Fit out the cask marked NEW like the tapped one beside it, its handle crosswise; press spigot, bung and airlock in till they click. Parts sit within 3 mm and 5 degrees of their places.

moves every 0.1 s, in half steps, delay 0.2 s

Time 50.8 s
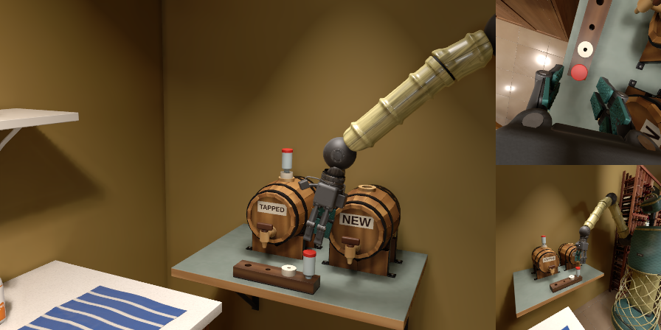C511 R543611567479597507543503590060e642479530

R475500510507500507500e471506466
R481502507506500505500e479504473
R489500504
R494500500501500501500
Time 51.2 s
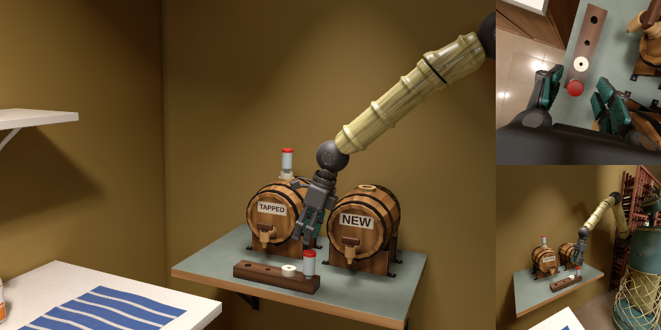C511 R536611569474596512543501590060e636480523

R499500501501500501500
R500500500
hold
hold
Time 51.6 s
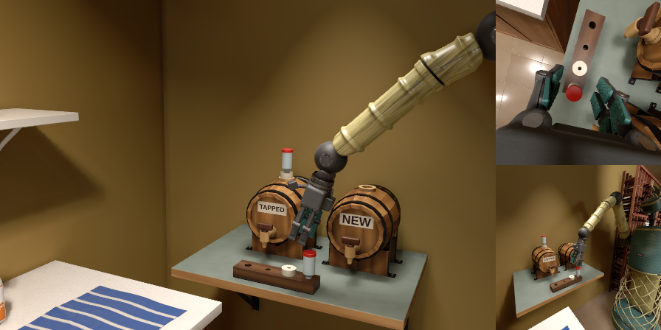C511 R535611570473595513543500590060e635480523

R495520503
R488544508500500497500
R481566512
R478576513500502497500
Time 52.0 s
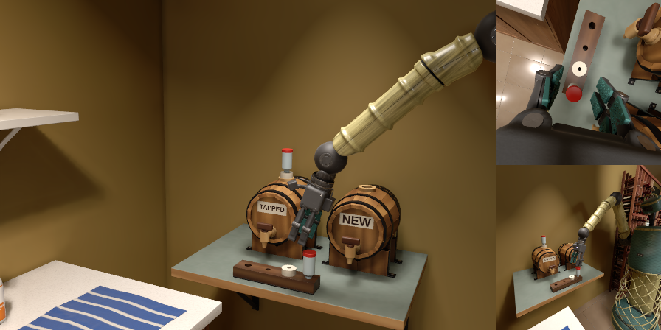C511 R534615571473596513543500590060e632483524

R482574511
R484562509
R488550508500500500500
R490538505
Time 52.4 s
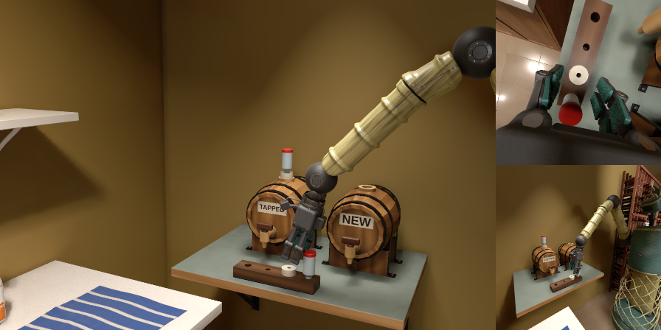C511 R530629573475596513544499590060e622493528

R496522502
hold
hold
R500498500500500500460
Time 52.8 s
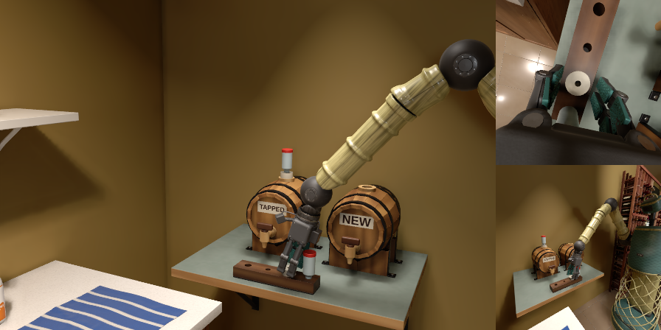C511 R528636574475596513543499590060e620496530

R500500500500500500460
R500500500500500500460
R500500500500500500461
hold
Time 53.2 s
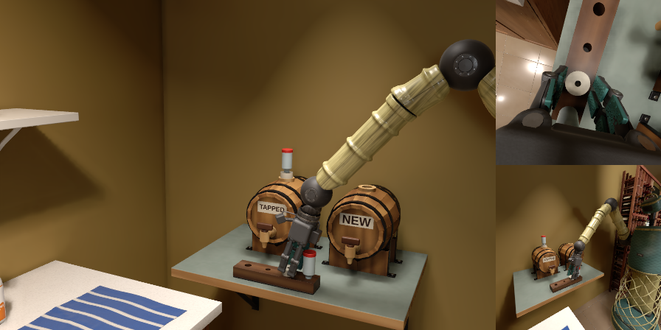C511 R528636574475596513543499590037e620496530

hold
hold
R501482499
R500460500
R503440503
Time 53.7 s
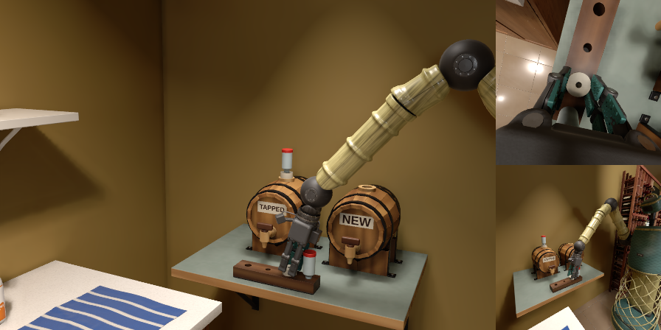C511 R528636574475596513543499590037e620496529

R506428511
R517418526500504500500
R528410541500508500500
R538408550499510499500
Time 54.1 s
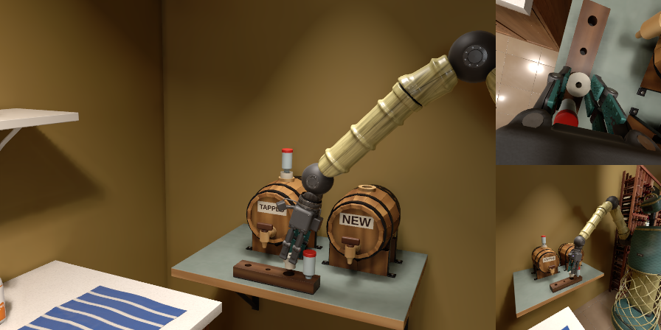C511 R529623576475596513544499590037e627488528

R547412552500510497500
R553418555501512499500
R557422553500512500500
R561424552499514499500
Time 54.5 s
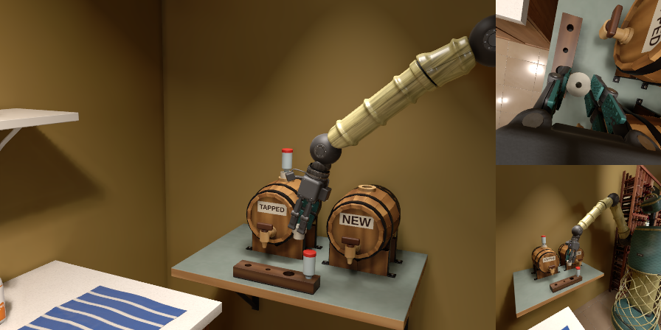C511 R538604587476596514550499586037e639479528

R566426553499514499500
R571430552501514499500
R575434548501514499500
R581438545501514499500
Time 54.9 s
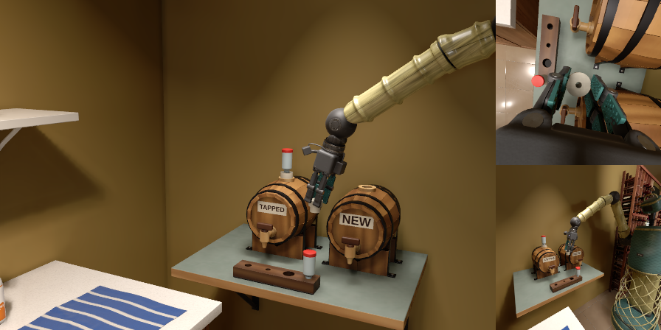C511 R552588598478596516559500581037e652472528

R585442543500514500500
R589448541500514500500
R592456538500514497500
R591472533500514497500
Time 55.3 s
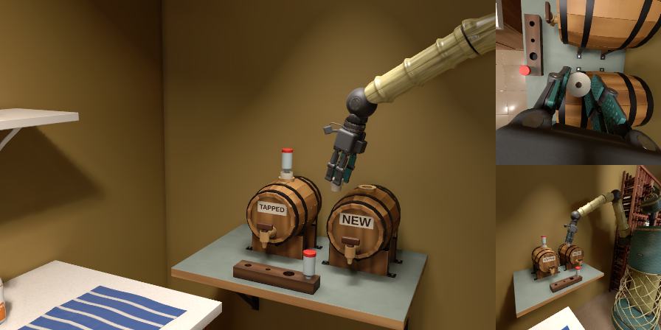C511 R570575608479596518567500574037e665466527

R582490525501512499500
R559512515500508500500
R530526508
R510524504
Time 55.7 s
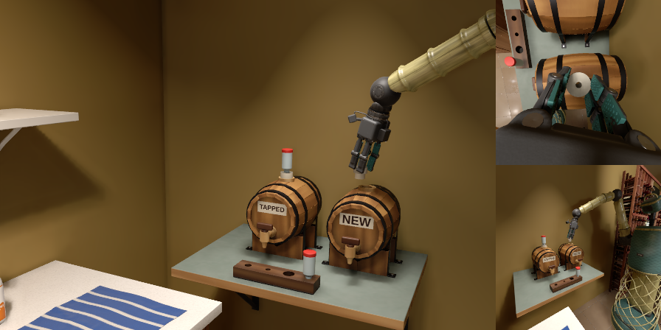C511 R588570614481596520573500568037e675462526

R500512500501500499500
R500502497
hold
hold
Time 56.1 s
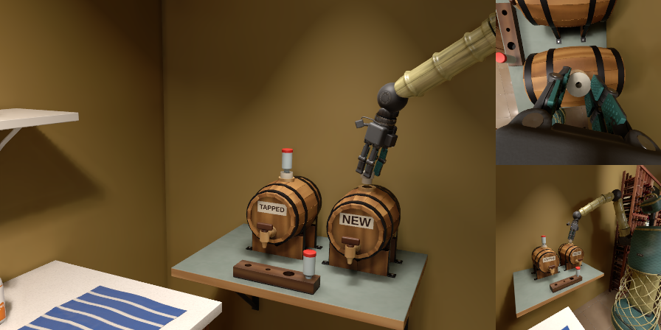C511 R591574615482596521574500567037e674463527

hold
R499500499
hold
hold
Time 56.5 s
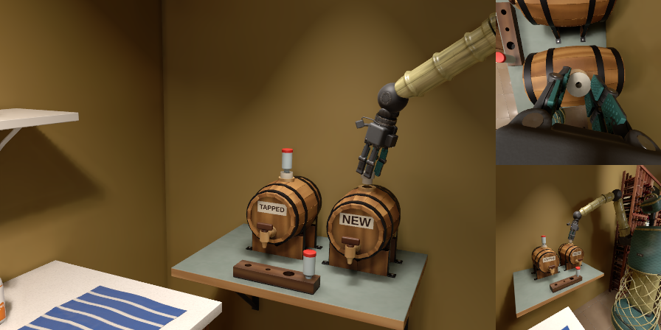C511 R591574615482596521574500567037e674463527

R500504500
R500510500499500499500
R500512500
R499510499499500499500
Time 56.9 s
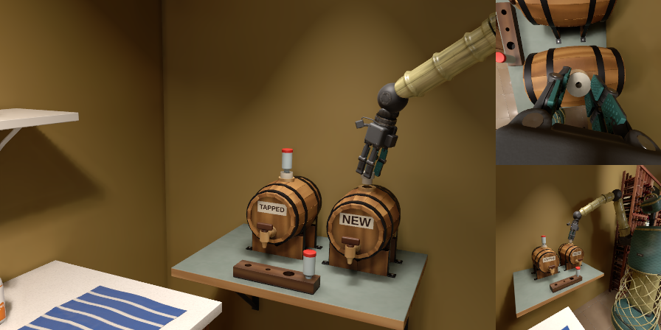C511 R591575615482596521574500567037e674463527

R500510497
R501510499
R500510500
R500510500
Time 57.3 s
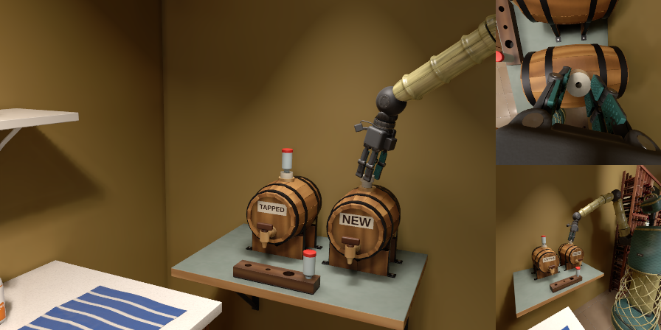C511 R591577615483597520574500567037e673463528

R499512499
R500516497
R499518499
R499516499
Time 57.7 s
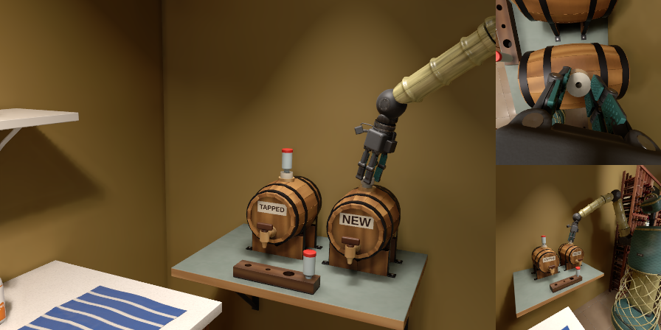C511 R591579615483596520574499567037e672464528

R499516499
R497522500
R497524500
R497528500
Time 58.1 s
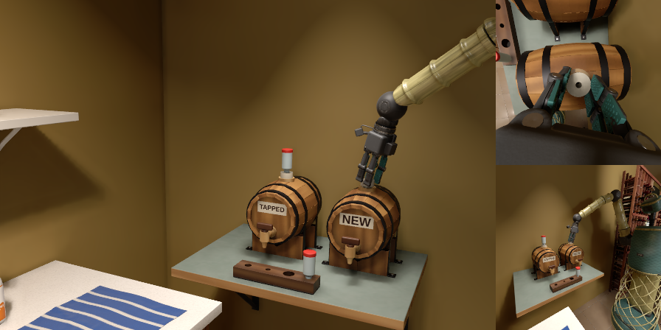C511 R591581615482596521574499567037e672464529

R497530500
R497530500
R496534502
R496540502
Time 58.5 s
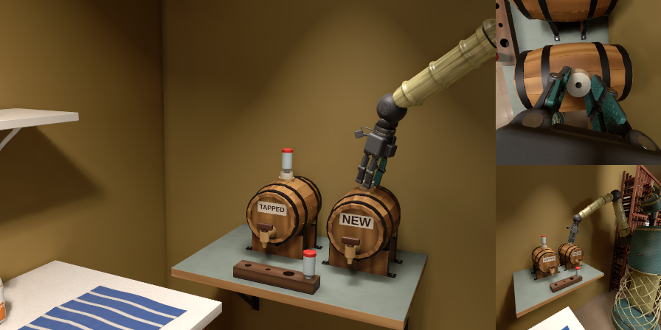C511 R591582615482596521574499567037e671464529

R496544502496500499500
R496504504500500500500
R497502500499500499500
R497502500499500499500
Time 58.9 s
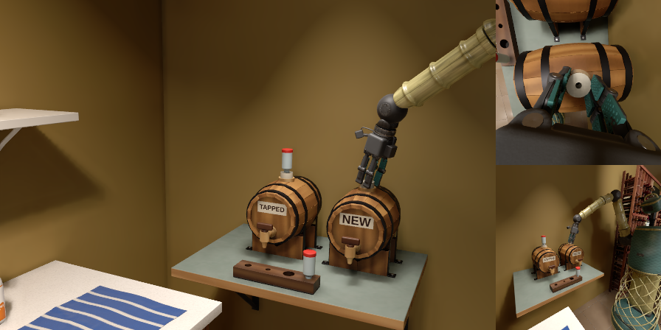C511 R591582615482596521574499567037e671464529

hold
hold
hold
R500500500
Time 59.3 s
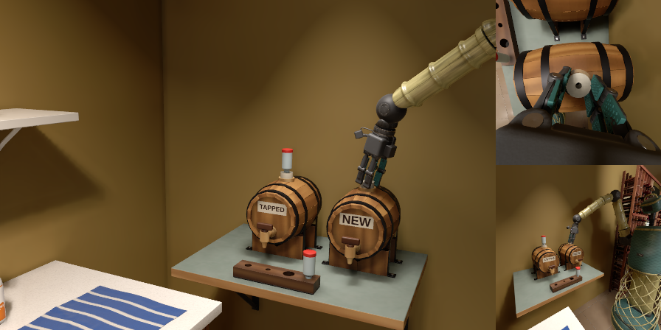C511 R591582615482596521574499567037e671464529

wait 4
R499500499500500500525
hold
hold
hold
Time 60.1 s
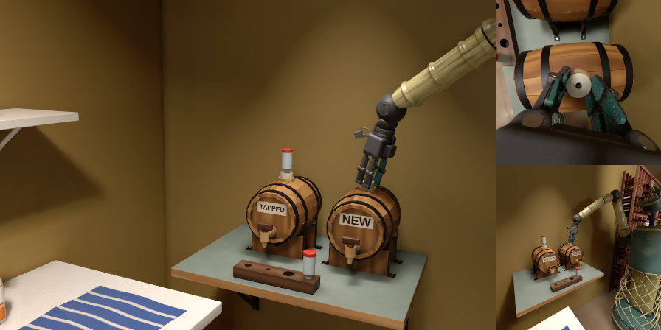C511 R591582615482596520574499567058e671464529

hold
hold
R502480494499500499500
R503462487497500500494
R491458471499498501500
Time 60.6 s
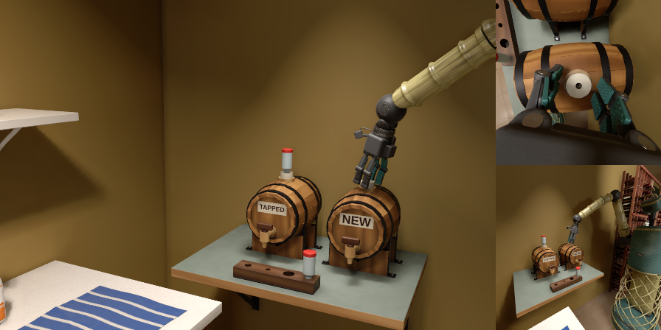C511 R591582615483596520574499567062e672464529

R473466455501494501500
R448484438501490501500
R429502424501486501500
R423518418500484503500
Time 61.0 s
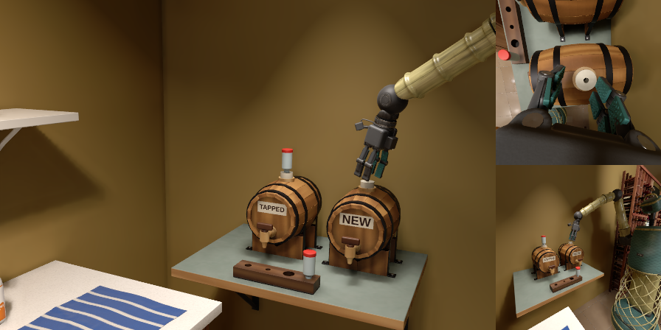C511 R585574606481596519571500570056e673462522

R424526420500482503500
R427534422500482503500
R429540424502484504500
R432548423502484504500
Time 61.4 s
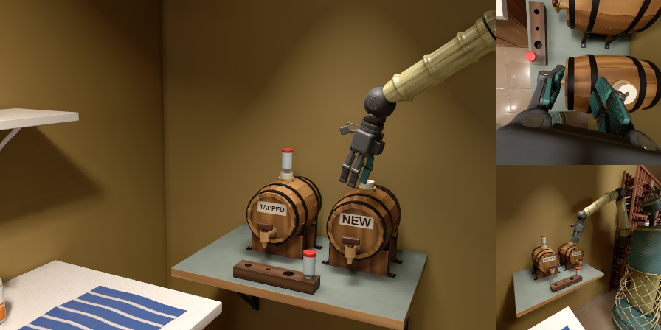C511 R569579589477596518562500579056e665463518

R436554425502484504500
R442566430502484504500
R449576436500484506500
R459588447500484503500
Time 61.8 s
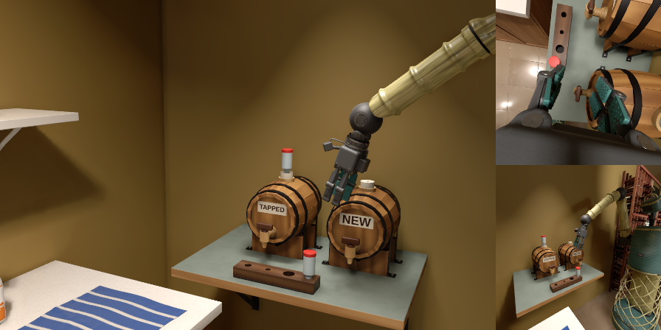C511 R556589575474595517554500584056e655466515

R468592461500486503500
R479582479500492503500
R487564494500496503500
R494536500
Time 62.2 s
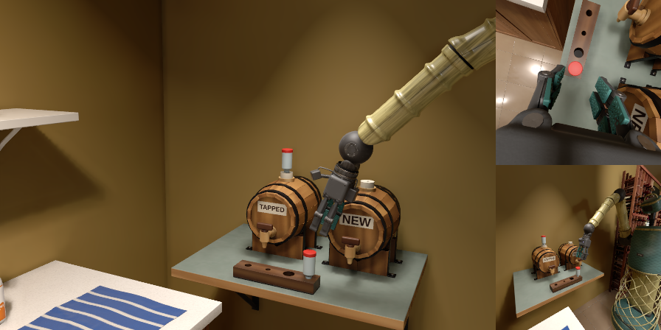C511 R548610565470594514544500590056e644473519

R499514501
R500502500
hold
hold
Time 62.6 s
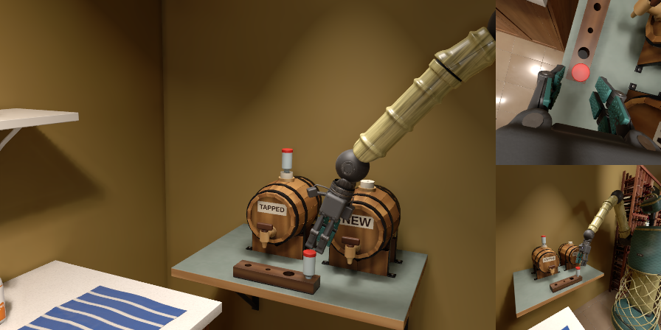C511 R547615565470594514543501590056e641476521

hold
hold
R493522505
R485546508503500500500
R477568511
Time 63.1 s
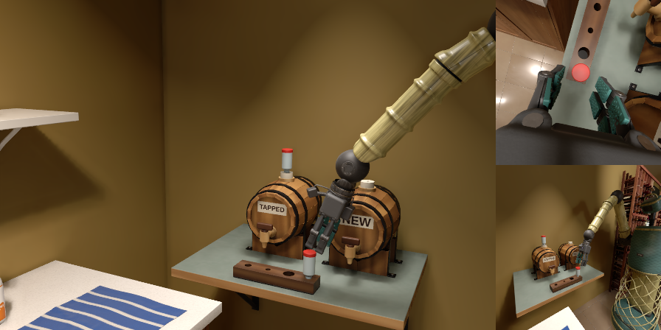C511 R546616565469594514543501590056e640476522

R474574511
R479564511
R488546508
R493522505501500501500
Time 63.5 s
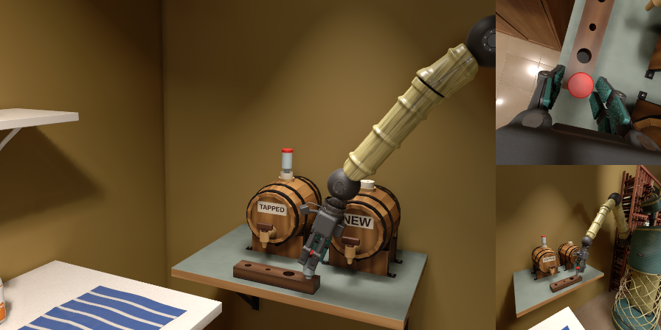C511 R541631568470594515543500590056e629485525

hold
hold
R501500499500500500460
R500500500500500500460
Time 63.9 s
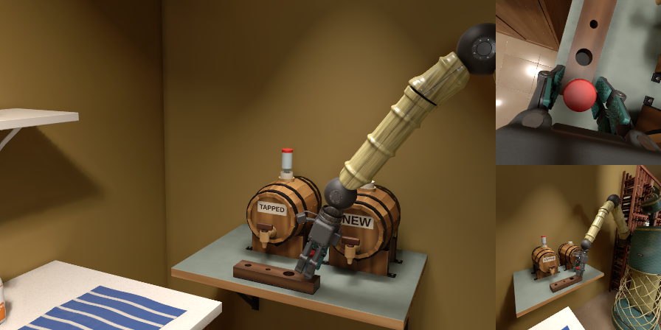C511 R540634568469594515543499590056e627487526

R500500500500500500460
R501498499500500500467
hold
hold
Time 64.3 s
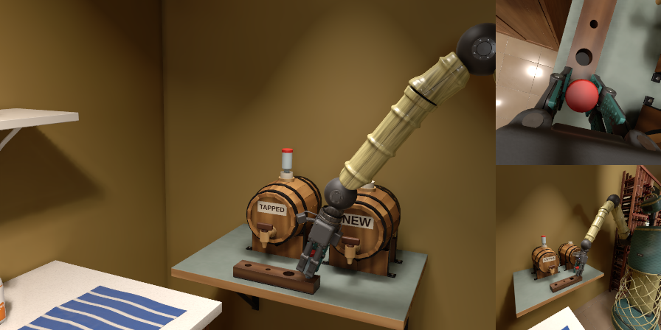C511 R540634568469594515543499590032e627487526

R499500499
hold
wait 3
R500480500
R500460500
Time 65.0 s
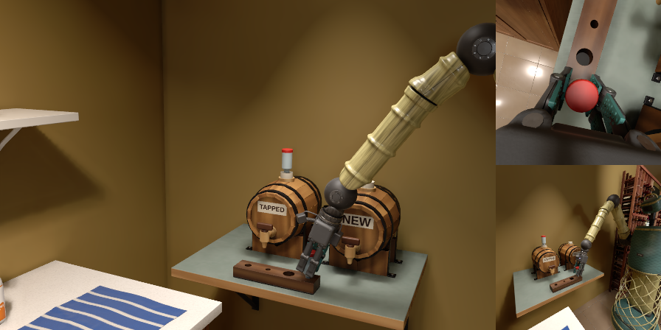C511 R540634568469594515543500590032e627487526

R503444500
R503436503500502500500
R508420515500506500500
R514406526500510500500
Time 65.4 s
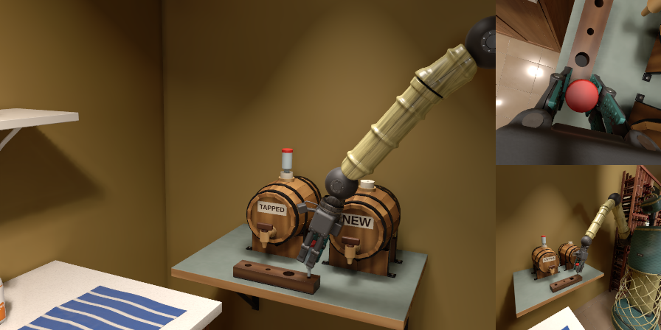C511 R541623568469594515544500590032e633482524

R526400537500512500500
R534402546499514499500
R539408553499514499500
R543412557501516499500
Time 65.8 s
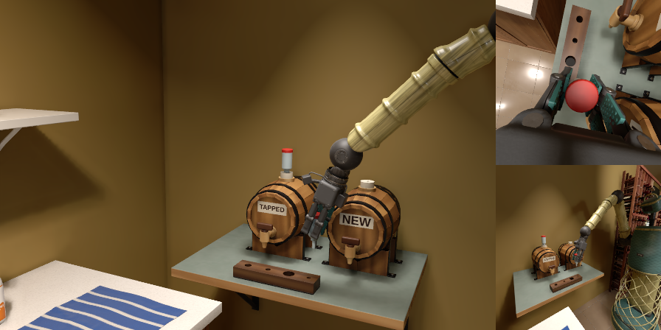C511 R546603576471594518551500586032e644473520

R549416557501516499500
R554418556501514499500
R559424560500514500500
R562428563500514500500
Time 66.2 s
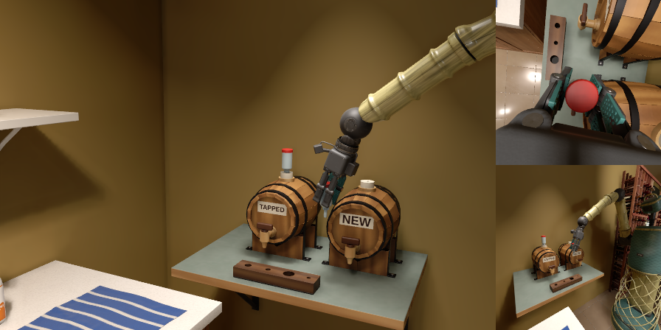C511 R556584588473594521560500580032e655467518

R566432561500512500500
R569434561501512499500
R575442561501514499500
R577452561501514499500
